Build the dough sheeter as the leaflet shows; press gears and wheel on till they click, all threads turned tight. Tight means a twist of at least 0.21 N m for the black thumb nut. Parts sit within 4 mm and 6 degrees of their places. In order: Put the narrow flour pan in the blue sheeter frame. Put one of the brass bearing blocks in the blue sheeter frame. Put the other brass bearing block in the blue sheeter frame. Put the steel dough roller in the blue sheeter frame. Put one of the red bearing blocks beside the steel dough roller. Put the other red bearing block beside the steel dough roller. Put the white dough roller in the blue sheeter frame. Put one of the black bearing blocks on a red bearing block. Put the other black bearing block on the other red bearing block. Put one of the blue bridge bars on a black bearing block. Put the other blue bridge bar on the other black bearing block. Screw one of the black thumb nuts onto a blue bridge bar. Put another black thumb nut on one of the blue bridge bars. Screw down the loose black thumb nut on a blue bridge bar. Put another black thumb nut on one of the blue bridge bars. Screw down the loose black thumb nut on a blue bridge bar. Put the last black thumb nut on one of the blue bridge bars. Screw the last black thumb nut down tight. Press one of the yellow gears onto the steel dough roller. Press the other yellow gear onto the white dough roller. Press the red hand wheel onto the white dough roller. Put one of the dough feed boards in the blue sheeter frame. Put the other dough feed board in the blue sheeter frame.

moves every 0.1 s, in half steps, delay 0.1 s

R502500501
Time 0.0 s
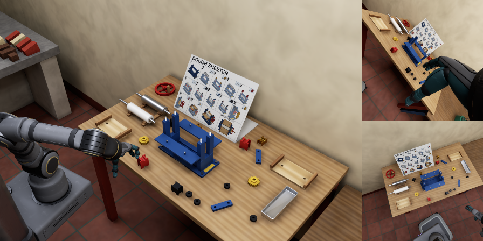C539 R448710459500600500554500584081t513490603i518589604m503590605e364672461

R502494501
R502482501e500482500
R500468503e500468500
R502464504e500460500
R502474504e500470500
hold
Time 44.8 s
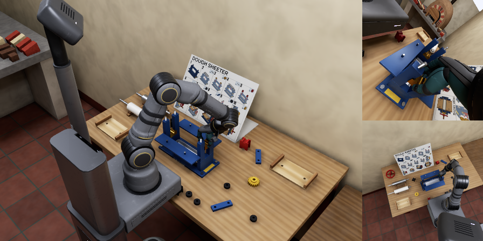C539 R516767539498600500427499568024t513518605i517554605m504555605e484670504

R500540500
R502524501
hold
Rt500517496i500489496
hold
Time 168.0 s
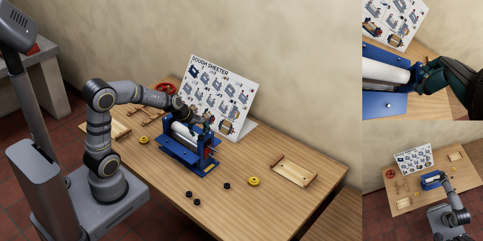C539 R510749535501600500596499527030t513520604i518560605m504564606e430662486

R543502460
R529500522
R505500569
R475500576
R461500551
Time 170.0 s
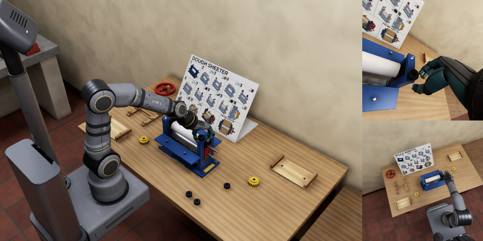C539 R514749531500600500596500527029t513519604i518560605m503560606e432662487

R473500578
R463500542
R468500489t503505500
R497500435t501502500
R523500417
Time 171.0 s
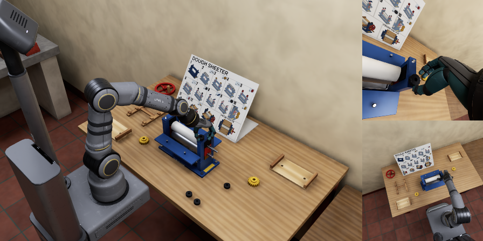C539 R514749536500600499596500527034t509514605i518560605m503560605e433662489

R462500517t504506500
R482500454t501503500
R509498419
R535500431
R543500470
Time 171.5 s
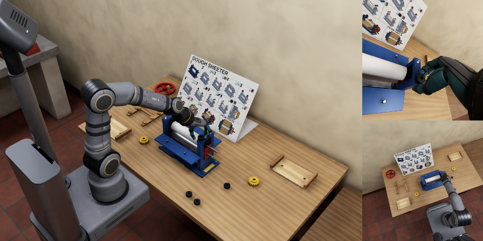C539 R512749531500600500596500527031t513519605i518563605m503561606e430661485

R526500532
R500500576
R471500574
R459500544t506504500
R473500482
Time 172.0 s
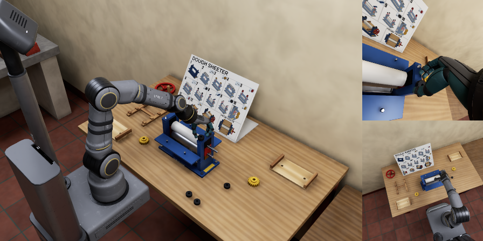C539 R511749540500600500596500527030t511517605i518560605m503560605e433662489

R495500431
R527500422
R541502446
R534500505
R512500560
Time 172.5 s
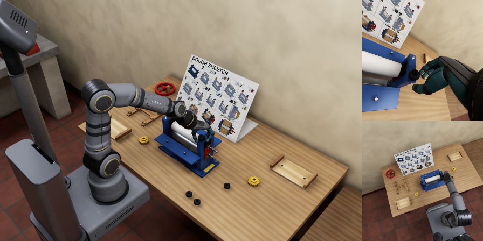C539 R514749530500600500596500527029t513519605i518560605m503560606e432662487

R483500578
R462500564
R467498510t506506500
R482500451t502502500
R514498422
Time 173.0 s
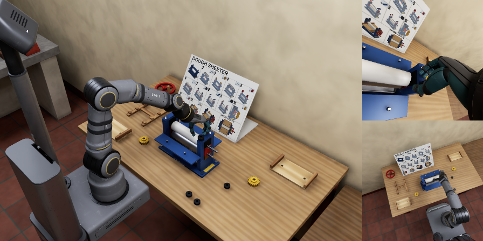C539 R509749537501600500596500527030t513519605i518560605m503561606e431662487

R534500428t499500500
R525502474
R505500524
R491500541
R491500531
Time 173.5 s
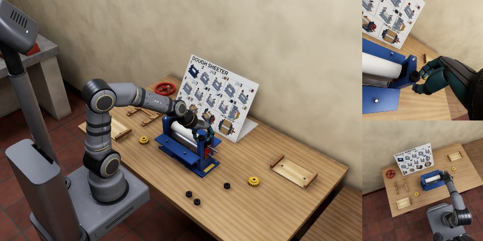C539 R512749533500600500596500527029t512519605i518560605m503560605e432662487

hold
hold
hold
R502500497t500503500i500498500m500497500
R504502495t500505500i500496500m500494500
Rt500505500i500496500
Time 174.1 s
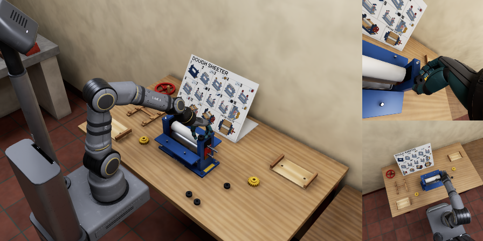C539 R512749534500600500596500527027t512520605i518559605m503559605e432662487

Rt500505500i500496500m500494500
Rt500505499i500498500m500498499
R501500498502502501500t501515496i500492498m501495498
R501502498502520501500t502524491i499486495m501492496
R501502498502540501500t503527489i499484494m501490496
R503502500500556500500t502523491i499486495m500491496
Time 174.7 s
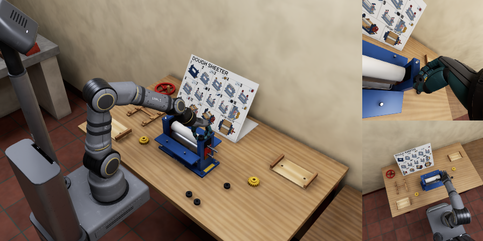C539 R512750534500600500598500522020t513524604i518556605m504556606e432662488

R503500500500562500500t503523491i499486495m500490496
R501500498498562499500t503525490i499485495
R501500498500562500500t504525490
R501500498500564500500
R501500498500564500500e512514547
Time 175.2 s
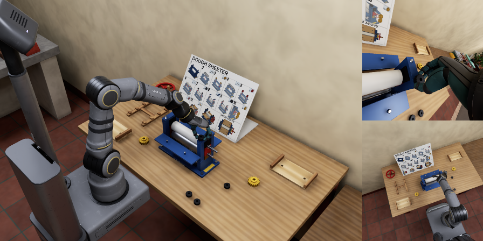C539 R512750534500600500598500479019t511524604i518556605m503556605e434663494

R501500498500564500500
R500500500500560500500
R500500500500542500500t508525491
hold
hold
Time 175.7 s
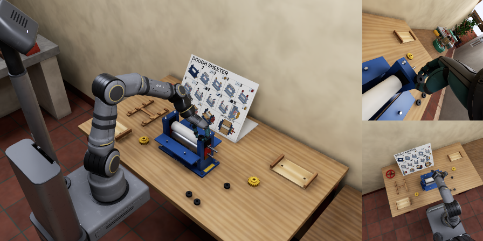C539 R512750534500600500582500442018t509524604i518556605m503555605e436666502

Rt510524490
hold
hold
R501500498500522500500
R501500498500542500500
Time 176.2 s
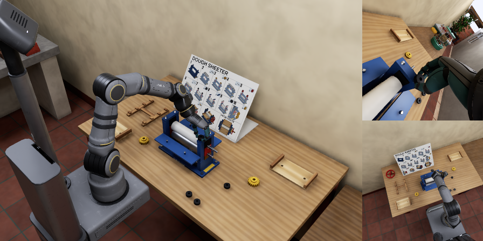C539 R512750534500600500581500441019t510524604i518556605m503555605e437666502

R501500498499558502500
R500500500500562503500
R500500500502562501500
R500500500500560500500t510525490i498484494
R500500500500542500500
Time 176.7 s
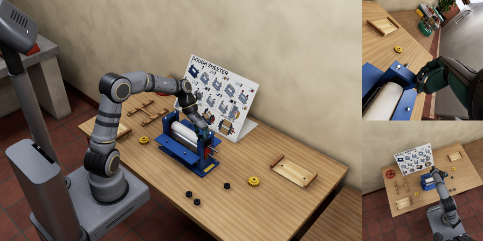C539 R512750534500600500552500414018t510524604i518556605m503555605e441671511

hold
R500500500500508500500
hold
hold
hold
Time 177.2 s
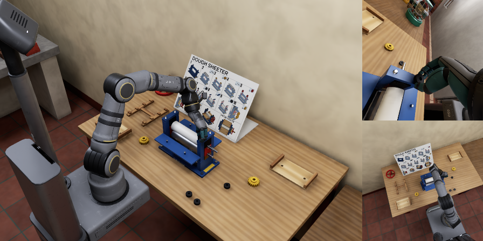C539 R512750534500600500539500408018t510525604i517556605m503555605e442672513

R500500500500524500500
R500500500500548500500t511525490
R500500500500566500500
R500500500502568501500
R500500500502550501500
hold
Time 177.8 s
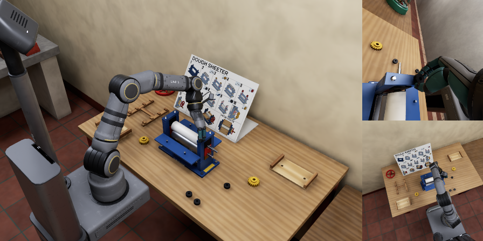C539 R512750534500600500506500400018t510525604i517556605m503555605e447678518

hold
Rt513525490m500492497
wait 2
Rt507513497i500491498m500496499
R500498500t499500500i500499500m501500500
Rt500499500i500501500m500501500
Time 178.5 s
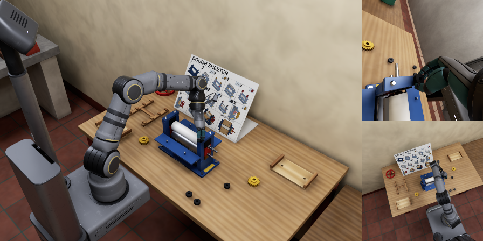C539 R512750534500600500499500400019t509524604i518557605m503555605e448678518

Rt500499500i499502500m500502500
Rt501498500i499502500m500502500
Rt501497500i499502500m500503500
Rt502492500i500507500m500506500
Rt503493500i500508500m500506500
Ri500505500
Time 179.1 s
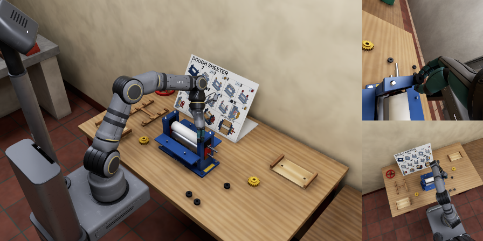C539 R512750534500600501499501400031t510518604i517563605m503560605e448678518

Ri501500500
R503486500t501498500i500498500m500502500
R501466498
R498450489
R493452470
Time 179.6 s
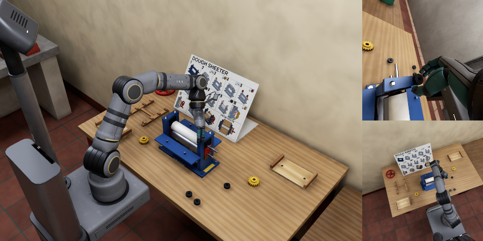C539 R512747534500600501499501400038t512514604i517564605m503565605e447677517

R487470438500498500500
R482498401500492500500
R479534379500486500500
R482572375499482502500
R488602388499478502500
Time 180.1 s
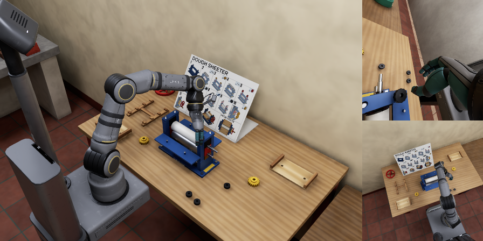C539 R509745518500600501504501400038t512514604i517564605m503565605e442669506

R492622401497476500500
R495632414498474499500
R496636419500476500500
R496630426500480500500
R497616435500484500500
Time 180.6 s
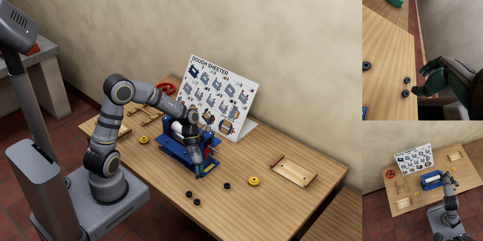C539 R507771498500600500520500402038t512514604i517564605m503565605e446671508

R498594450501488498500
R500572467
R501548483
R500526493500498500500
hold
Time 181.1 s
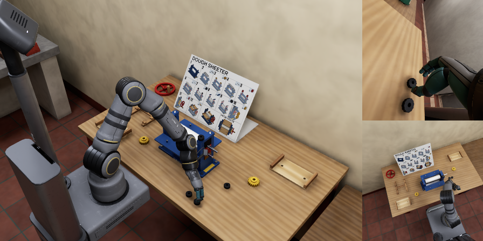C539 R507788489500600500527500404038t512514604i517564605m503565605e452678514

hold
hold
R501516498
R501532498
R501544498
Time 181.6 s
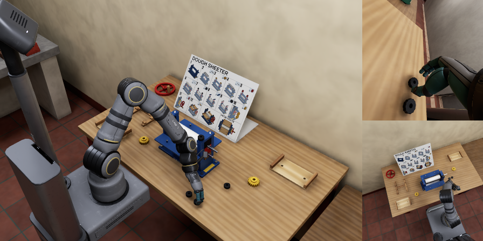C539 R507791489500600500527500404038t512514604i517564605m503565605e453679515

R502542501t500502501i500497500m500497500
R502528501t500505501i500495500m500495500
R504514501t500505500i500495500
R503504500t500505500i500495500m500495500
R498500499t500505500i500495500m500495500
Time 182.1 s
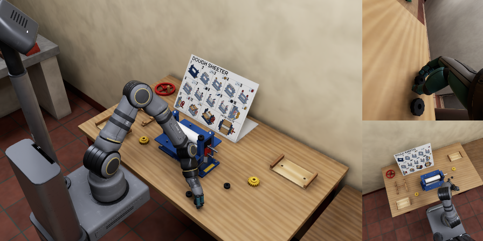C539 R507797489500600500527500404029t512518605i517559605m503560605e456683518

Rt500504500i500495500m500495500
Rt500505500i500495500m500495500
Rt500500499i500494500m501500500
Rt500505499i500498499m501499499
Rt501510497i500496498m501497498
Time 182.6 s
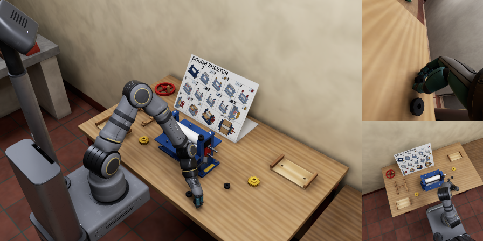C539 R507797489500600500527500404022t513520604i517553606m504557606e456683518

Rt501514497i500495498m500496499
R503486500t501510498i500496499
R503462500m500496499
R504428505500492500500t500507498i500495498
R505398516500478500500m500495498e445430440
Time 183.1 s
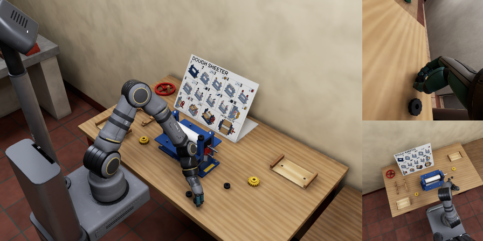C539 R507792489500600500528500404019t513523604i518554605m503557606e453680516

R515378534500460500500
R527368551500446500500t500509498
R538368566500434500500t500511497i499495499
R545372577498424499500t500513497i499494499m500495499
R549378585498418499500t500512497
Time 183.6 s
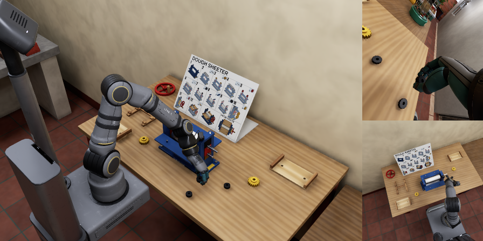C539 R512765500500600501562500421019t513523604i517553605m503556605e439666499

R547384594500414500500t500512497i500493498m501494498
R539394600500412500500
R526404611500410500500
R508420619500408500500
R487434626500408500500
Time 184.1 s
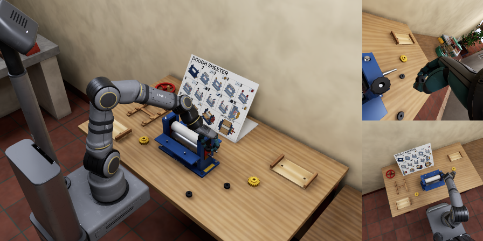C539 R519744521500600500596500474019t513523604i518553605m504556605e433662489

R468450629500408500500
R452464629500410500500
R438478631500410500500
R428490631500410500500
R419500629500412500500
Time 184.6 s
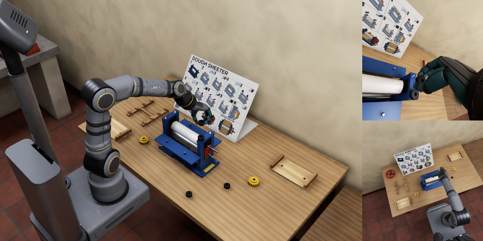C539 R509736548500600499593500538019t513523604i518553605m504556605e431662488

R412510629502416501500
R410516625502424501500
R410522618502432501500
R420528602502446501500
R431534584502458501500
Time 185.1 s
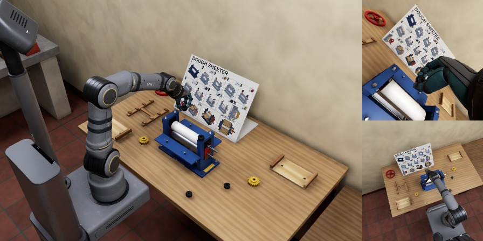C539 R491739574501600500560500580019t513523604i518553605m504556605e432663494

R451538558502472501500
R472540534500484500500t500510498i499495499m500494498
R489534514t500508498i499496499m500495498
R498522503
R500510500
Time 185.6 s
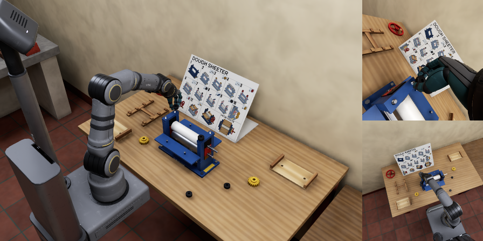C539 R484746582501600500549500587019t513523604i517553605m504556605e434665500

hold
hold
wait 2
R500504500500500503500
R497508500
R494508501
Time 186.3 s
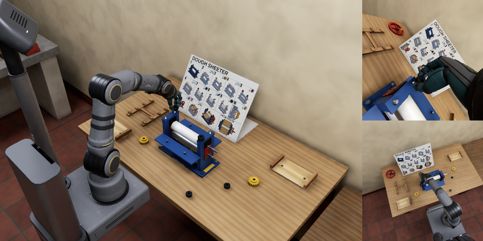C539 R484747582500600500550500587019t513523604i517553605m504556605e434665500

R497504500
R498502499
R501504498
R501506498
R503508500
